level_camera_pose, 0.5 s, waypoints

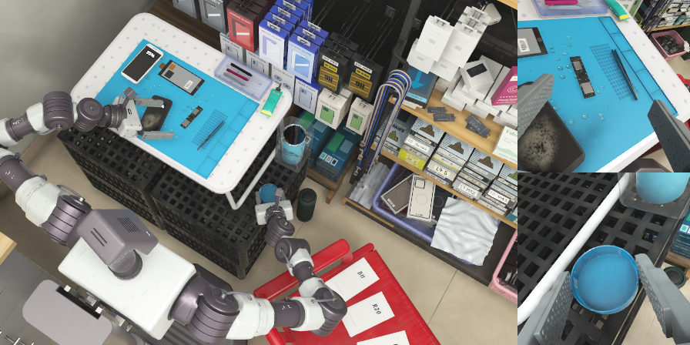R 16 1962 704, -13 61 78, 99 0 17, 65. L -287 1642 814, 80 56 22, 33 -11 -94, 104. Camera 2473, -1 93 37, 100 1 0
R504991426487561578599500517065 L428911454580556522533489406104

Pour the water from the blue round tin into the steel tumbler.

R504995426487561578599500517061
